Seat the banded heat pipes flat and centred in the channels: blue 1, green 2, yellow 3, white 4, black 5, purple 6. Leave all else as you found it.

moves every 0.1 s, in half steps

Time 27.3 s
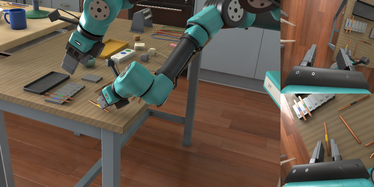C527 R471642506449570550570500571022 L454592469456588517535499594060

R501518497
R500512500
R500508500
hold
R500504500500500500478
hold
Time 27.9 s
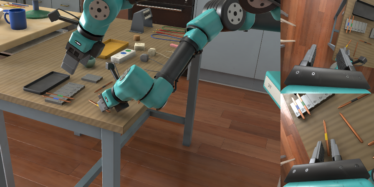C527 R472643506449570551571500570022 L454592469456588517535499594060

hold
hold
hold
hold
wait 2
R492482506500496500500
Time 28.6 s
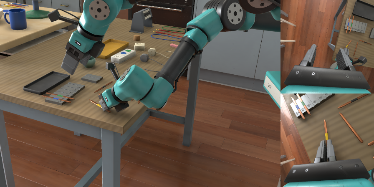C527 R472643506450570551571500570006 L454592469456588517534499594060

R480458513500492500500
R457446529500484500500
R434452542500476500500
R417466553500470500500
R410484555500466500500
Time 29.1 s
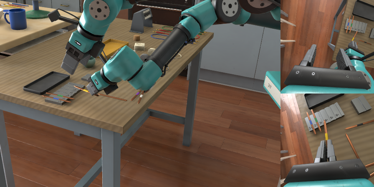C527 R460633513443570543560500580006 L454592469456588517535499594060

R411508554500466500500
R417522553499468503500
R441536537499476503500
R466540520501486502500
R486528507500494500500
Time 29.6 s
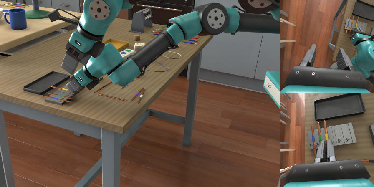C527 R439639526433570526536499593006 L454592469456588517534499594060

R495510503
hold
hold
hold
R502502499
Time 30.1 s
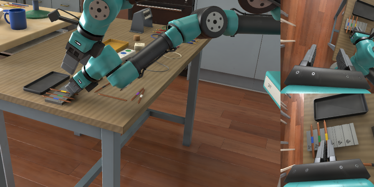C527 R439640526433570526535500594006 L454592469456588517535499594060

R501504497
R499506498
R500508500500500500510
hold
R500502500
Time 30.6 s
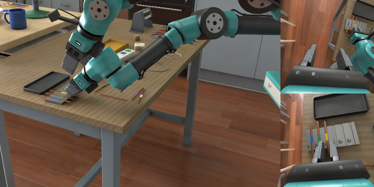C527 R439641526433570526535500594016 L454592469456588517535499594060

hold
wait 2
R514480500500510500500
R532462501500522500506
R559456499497538499500
R585468498496554498500
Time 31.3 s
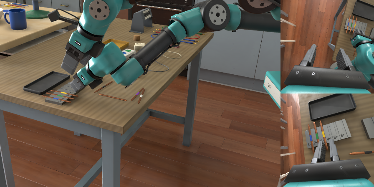C527 R446635526438570535550501586016 L454592469456588517535499594060

R598476500496562498500
R603486499496564498500
R603494499498564497500
R602498497497566495500
R605506495495568496500
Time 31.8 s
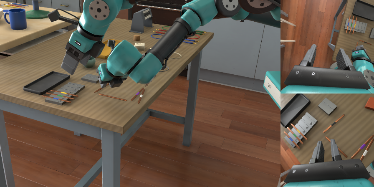C527 R473631526469573561590502543022 L454592469456588517535499594060

R605512495498564497500
R605518495498564497500
R599526494497562495500
R575536493498548497500
R547540495499530498500
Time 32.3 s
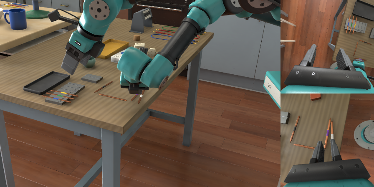C527 R499637525506575566599501490022 L454592469456588517535499594060

R523526499499516498500
hold
hold
hold
hold
R500504500500500500494
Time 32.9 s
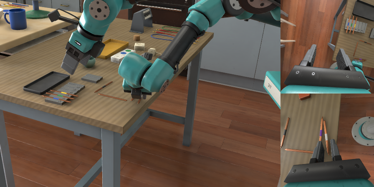C527 R502641525511575565598500483022 L454592469456588517535499594060

R498508501500502500500
R498510501
R498512501
R500512500
R500510500
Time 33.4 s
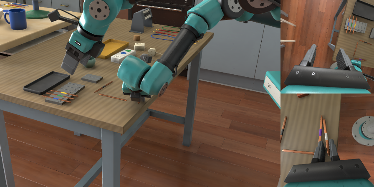C527 R502643525512575565598500482016 L454592469456588517535499594060

R500510500
R500500500
hold
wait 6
R500502500500500500484
hold
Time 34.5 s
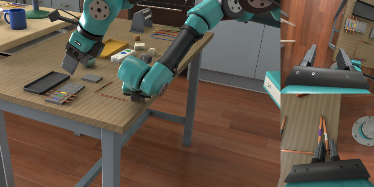C527 R502644525512575565598500482016 L454592469456588517535499594060

hold
hold
hold
hold
R488480503500492500500
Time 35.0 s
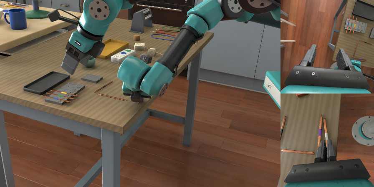C527 R502643525512575565598500483006 L454592469456588517535499594060

R470458506500480500500
R441452508500462500500
R415460513500446500500
R405472515500438500500
R399480514500434500500
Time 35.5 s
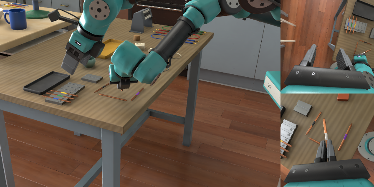C527 R482633528483575563596499527006 L454592469456588517535499594060

R401490513501434502500
R400494512499434503500
R400500512498434501500
R402508512500434500500
R403518509500434500500
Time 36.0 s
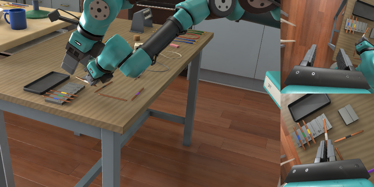C527 R457632531452576545568499574006 L454592469456588517534499594060

R409526508498438501500
R430536506498452501500
R455538504499468503500
R477526501499484503500
hold
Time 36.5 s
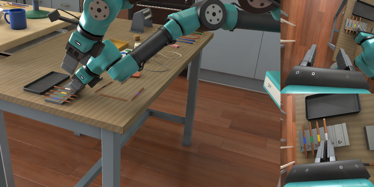C527 R441640532438575524536500593006 L454592469456588517535499594060

R499500498500498500500
hold
hold
R500502500
R500504500
R500506500
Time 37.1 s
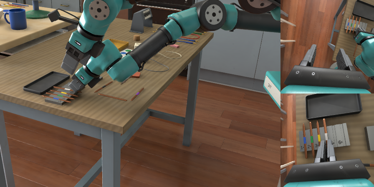C527 R441641532438575523535500594006 L454592469456588517535499594060

R500508500500500500510
hold
hold
hold
hold
hold
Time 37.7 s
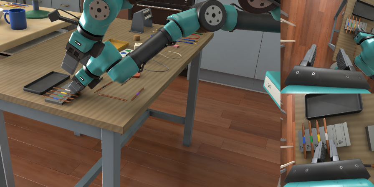C527 R441642532438575523535500594016 L454592469456588517535499594060

R505480504502488499500
R511462509502474499506
R518458517503460498500
R526470521503448498500
R530478523502442499500
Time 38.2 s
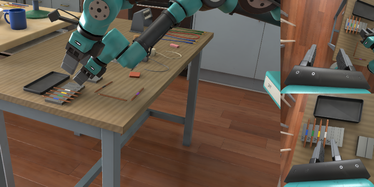C527 R446633535434575503501497600022 L454592469456588517535499594060

R534486526500440500500
R535490527497440502500
R537494531494442506500
R534498526494452506500
R528502520496462501500
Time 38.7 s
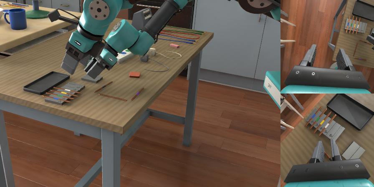C527 R455631542438573470453498588022 L454592469456588517535499594060

R523502516496468501500
R518504517497474499500
R522506514501472497500
R524512518506468494500
R531520525509456492500
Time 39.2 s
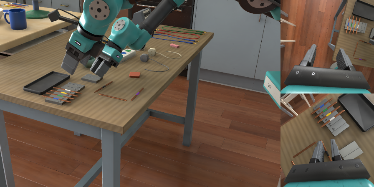C527 R460633546451574454430498572022 L454592469456588517535499594060

R539532529511446491500
R531538525506456491500
R520540516503470493500
R507526507501486494500
R502510503501496497500
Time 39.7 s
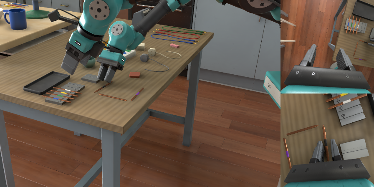C527 R466641551470579446413500549022 L454592469456588517534499594060

hold
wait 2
R502502499
R505504497
R507506496
R507506496
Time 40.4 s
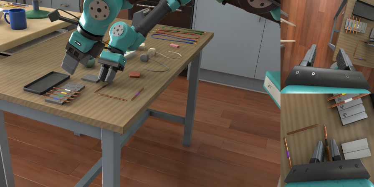C527 R467642551470579446412500548022 L454592469456588517535499594060

R505508497
R502510499
R500512500
R500512500
R500514500
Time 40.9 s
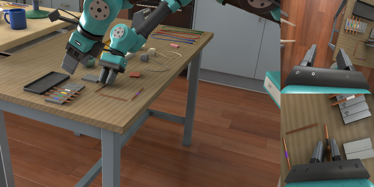C527 R468644550470579446413500548022 L454592469456588517535499594060

R500500500
hold
hold
hold
hold
hold
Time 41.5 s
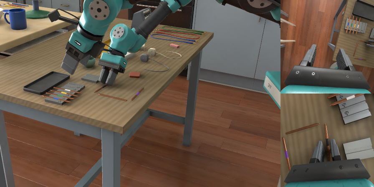C527 R468644550470579446413500548022 L454592469456588517535499594060

R500502500500500500493
R500502500500500500478
hold
hold
hold
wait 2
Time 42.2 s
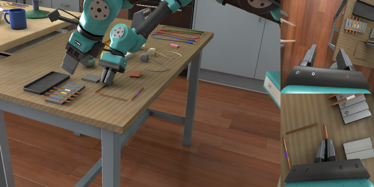C527 R468644551470579446413500548006 L454592469456588517534499594060

R493480497499508503500
R486458493497518507500
R472450487497534509500
R461460485494550509500
R461468485494550509500
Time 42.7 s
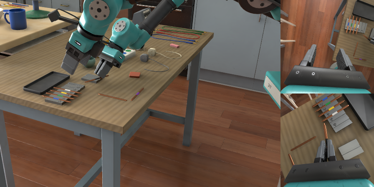C527 R461634548451574455430497572006 L454592469456588517534499594060

R469482489497540507500
R474490491498532504500
R477494491501526502500
R479496490503526501500
R479498490503526498500
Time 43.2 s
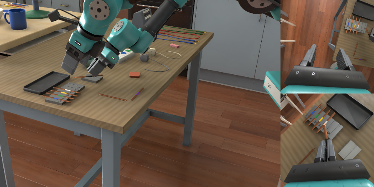C527 R455631545438573470453496588006 L454592469456588517535499594060

R472498487506534494500
R464500486506548491500
R460504483504558492500
R458506484504562495500
R461512485499562496500
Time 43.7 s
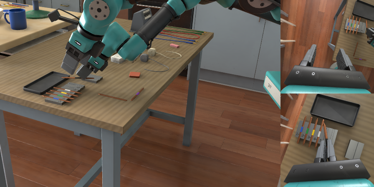C527 R445633541437578503500496600006 L454592469456588517534499594060

R464520486494560499500
R471530488496552501500
R480538492496538501500
R488530496497522502500
R494512499498510501500
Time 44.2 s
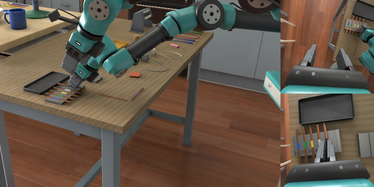C527 R439640539442579521534500594006 L454592469456588517534499594060

R497502499500502500500
hold
hold
hold
R502502499500502500500
R502504499
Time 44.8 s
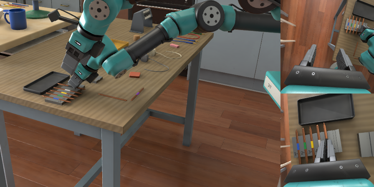C527 R439641539442579522536500593006 L454592469456588517534499594060

R502506499
R500504500500500500510
hold
hold
hold
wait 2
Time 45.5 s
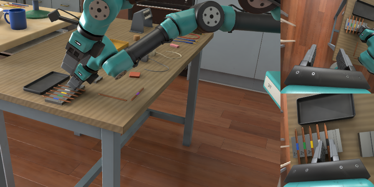C527 R439641539442579522536500593016 L454592469456588517535499594060

R510484501503490498500
R523466499507478496506
R539460498508464494500
R553472496510452493500
R563480497510446493500
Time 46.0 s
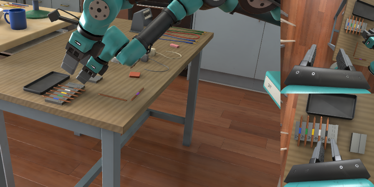C527 R449634538440580510505491599022 L454592469456588517535499594060

R572486496508440494500
R575490498506438494500
R581494499504438495500
R583498498499438498500
R584502500496440498500
